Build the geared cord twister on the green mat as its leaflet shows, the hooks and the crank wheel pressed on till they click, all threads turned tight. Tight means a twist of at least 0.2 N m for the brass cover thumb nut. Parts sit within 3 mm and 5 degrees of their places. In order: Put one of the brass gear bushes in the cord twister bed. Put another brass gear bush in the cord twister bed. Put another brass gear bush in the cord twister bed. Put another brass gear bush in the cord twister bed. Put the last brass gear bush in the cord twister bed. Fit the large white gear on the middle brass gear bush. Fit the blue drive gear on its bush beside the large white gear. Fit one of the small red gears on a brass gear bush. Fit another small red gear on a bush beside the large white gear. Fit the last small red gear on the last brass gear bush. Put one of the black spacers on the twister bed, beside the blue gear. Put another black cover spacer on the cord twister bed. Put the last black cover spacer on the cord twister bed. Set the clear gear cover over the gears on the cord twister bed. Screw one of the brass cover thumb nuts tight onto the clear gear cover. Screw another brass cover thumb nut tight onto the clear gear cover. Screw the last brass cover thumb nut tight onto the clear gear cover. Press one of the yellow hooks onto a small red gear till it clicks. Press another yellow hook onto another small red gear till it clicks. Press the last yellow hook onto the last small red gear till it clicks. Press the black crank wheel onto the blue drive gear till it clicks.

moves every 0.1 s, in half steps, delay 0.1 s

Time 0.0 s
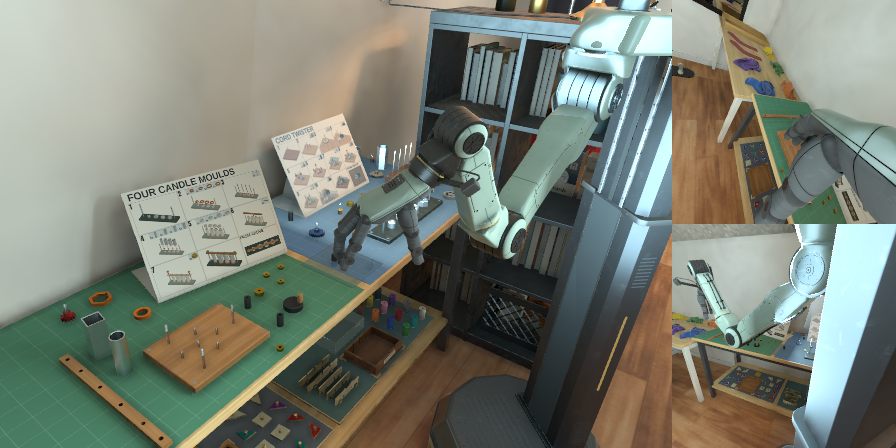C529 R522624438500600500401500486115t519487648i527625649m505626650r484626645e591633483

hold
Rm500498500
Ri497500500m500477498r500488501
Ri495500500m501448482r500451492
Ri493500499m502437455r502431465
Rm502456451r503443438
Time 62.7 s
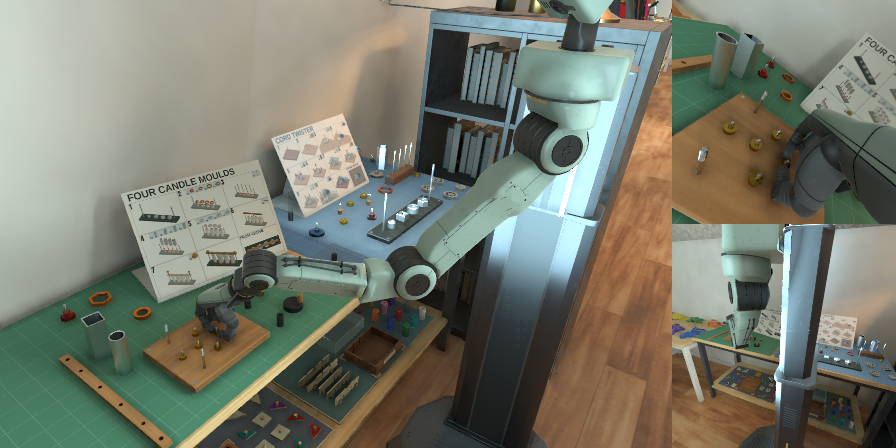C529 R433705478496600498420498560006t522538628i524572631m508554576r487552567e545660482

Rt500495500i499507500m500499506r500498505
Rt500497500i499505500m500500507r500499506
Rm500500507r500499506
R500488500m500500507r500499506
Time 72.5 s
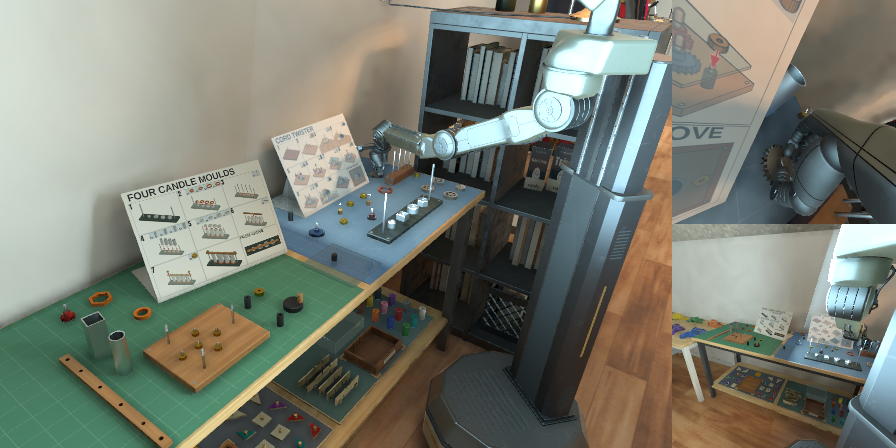C529 R550707741517598503487499599006t522537628i524574630m507552589r487548580e598637641

Rt500498500i500500501
Rt500502499i500499499r500500499
Rt501506498i501497498m501500497r500500496
Rt501508498i501494497m501500496
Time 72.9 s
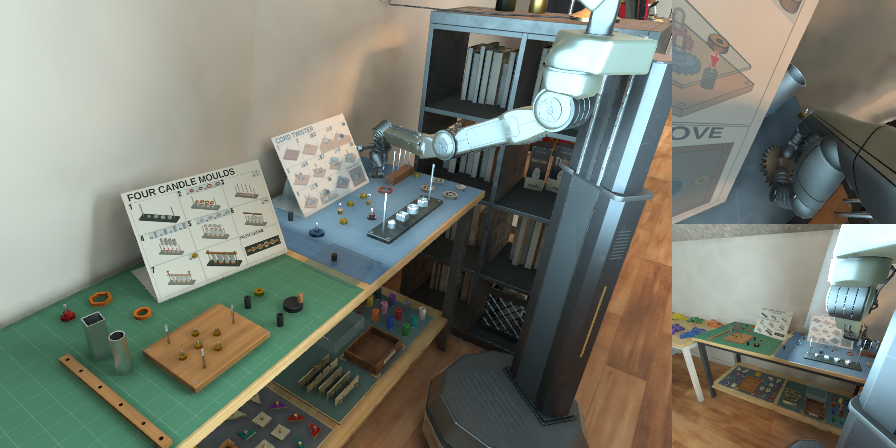C529 R550707741517598503487499599006t522536628i524571630m508552589r487548579e598637641

Rm500500496r500500496
R500498500t500504499i500496499m500500496r500500497
R500496500t500502500i500498500m500500496r500500497
R500490500m500500496r500501497
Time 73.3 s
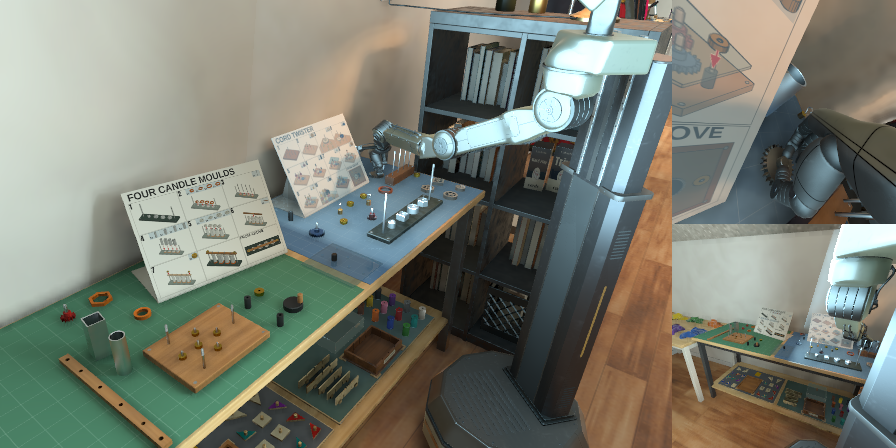C529 R550707741517598503487499599004t522538628i524570630m508552583r487548574e598637641

R501482498m500500496r500501497
R500464494t500502499m500501497r500501498
R496450486500498500500t500504499i501496499r500501498
R491454468500494500500i501495498r500501499
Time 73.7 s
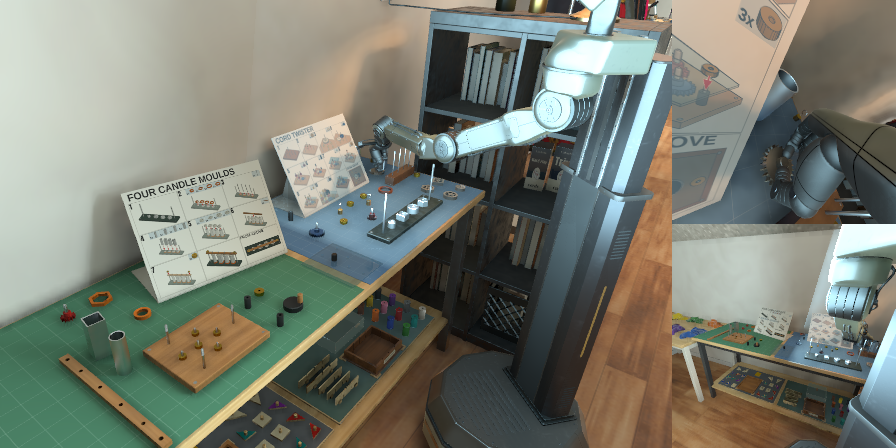C529 R550701740517598503487499599005t522538629i524571631m508553579r487549571e599639639

R489468451498490499500t500505498m500500499r500501499
R488474442498488499500t501506497i501494497r500501498
R483480428499486498500t501507497m500501498
R478490410499482498500t501507497i501493496
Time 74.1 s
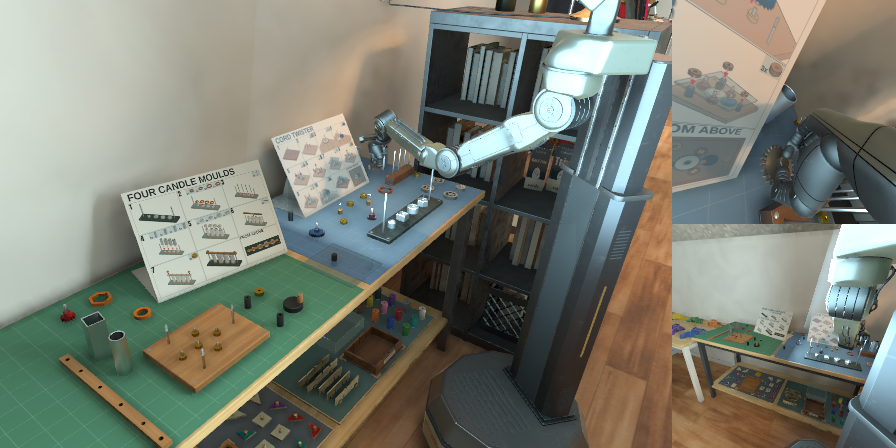C529 R548693729517598505479499598004t522538628i524570631m508553578r487551569e601649632

R473496398498480499500t501507497i501492496r500501499
R473498394498480499500
R473500392498480499500
R473500392498480499500i501493497
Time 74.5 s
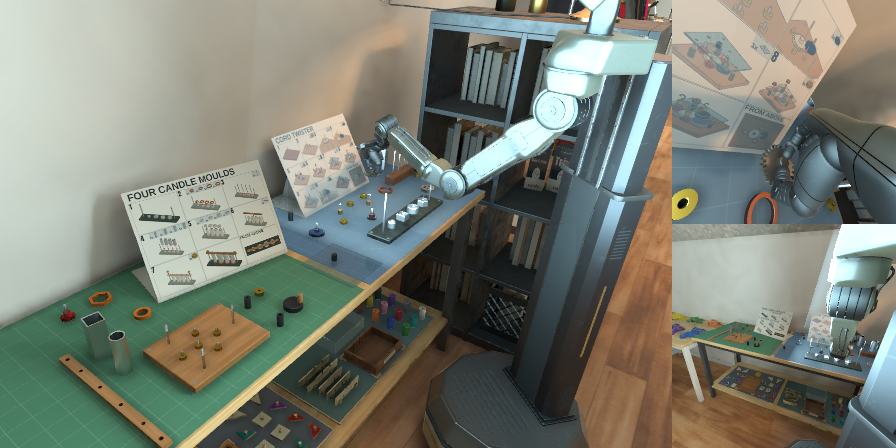C529 R542692707516598508464499593004t522538628i524570630m508554576r487552567e603662619

R473500392498480499500
R473500392498480499500
R473500392499480498500
R473500394498480499500
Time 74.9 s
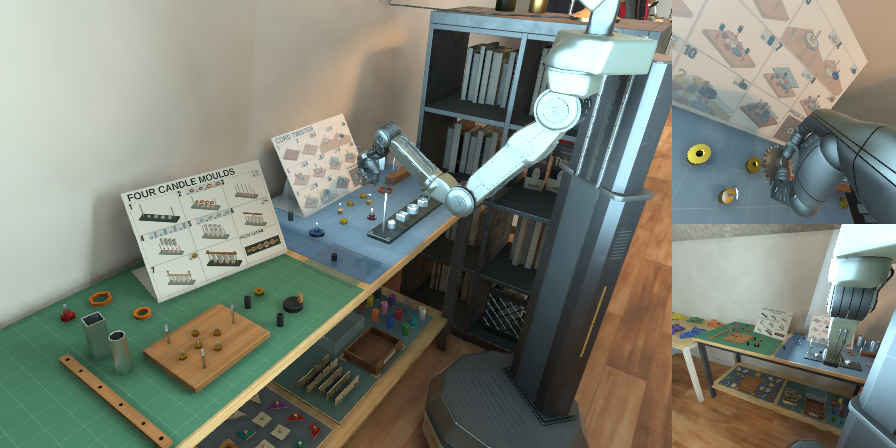C529 R536692683515598510450498587004t522538628i524570631m508554576r487552567e607671605

R473500394498480499500
R475498393498480499500
R473498392498480499500
R473500392496480499500
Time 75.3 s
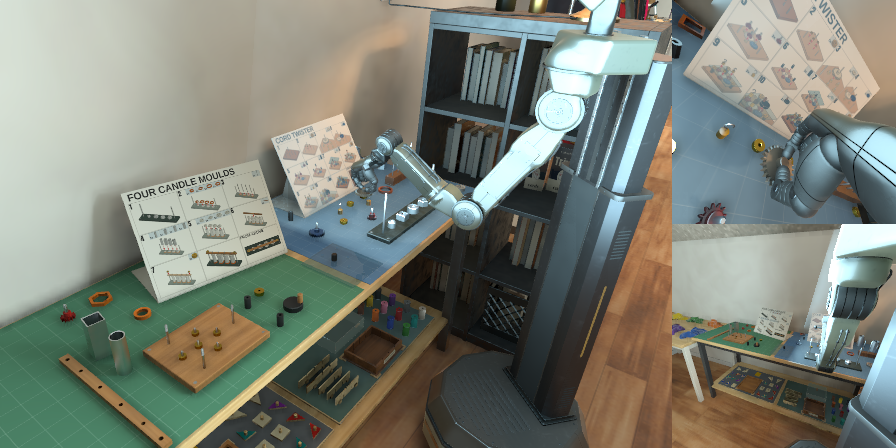C529 R530691659513598513437498578004t522538628i524570631m508554576r487552567e609676594

R473500392496478499500
R475500393498478499500
R480500392498480499500
R482498391498480499500
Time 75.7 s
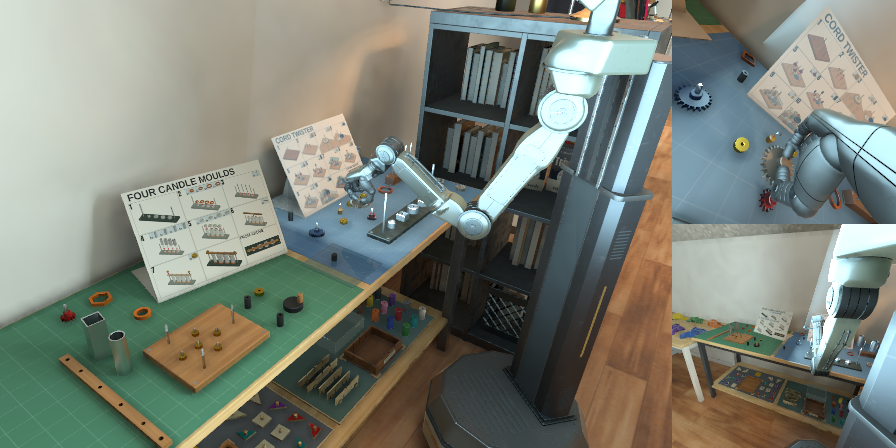C529 R525691636511598514426499567004t522538628i524570631m508554576r487552567e612679585

R486500390498480499500
R492500391498480499500
R501500390498480499500
R509500390498478499500
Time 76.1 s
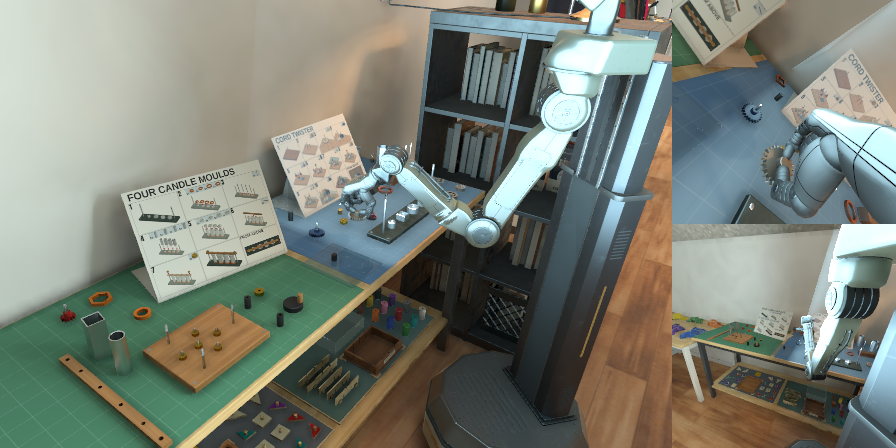C529 R523691611509598516416499555004t522538628i524570631m508554576r487552567e615681576

R519500391498478499500
R529500394498480499500
R542500400498480499500
R555500406499480498500
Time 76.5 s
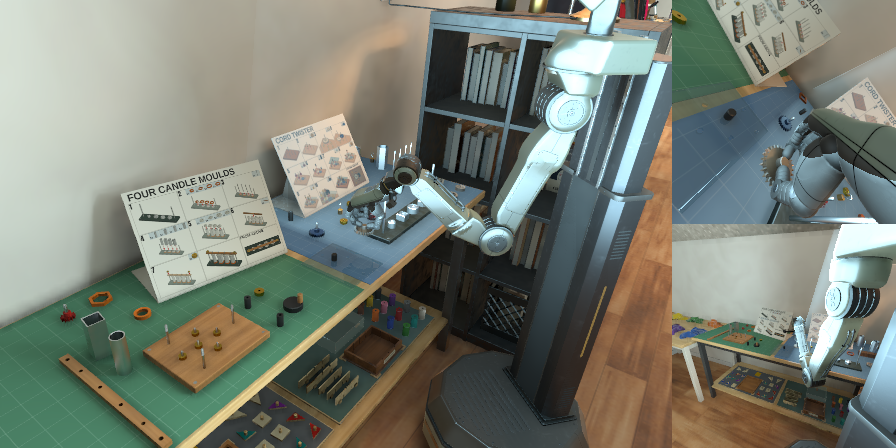C529 R528690587506598517409499541004t522538628i524570631m508554576r487552567e622684570

R565502413499480498500
R574502419498480499500
R579502423498478499500
R582502426499478498500
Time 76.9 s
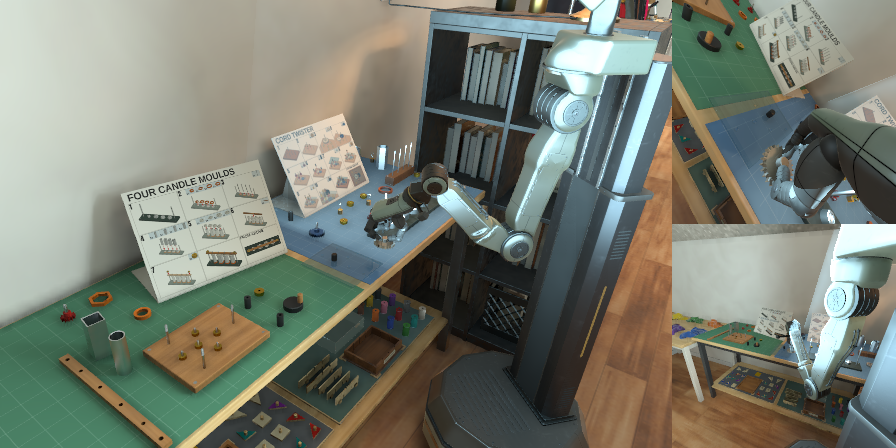C529 R543690569503598519403498526004t522538628i524570631m508554576r487552567e636687567

R581502430499480498500
R575502435499482498500
R562502445497484497500
R547502460497488497500
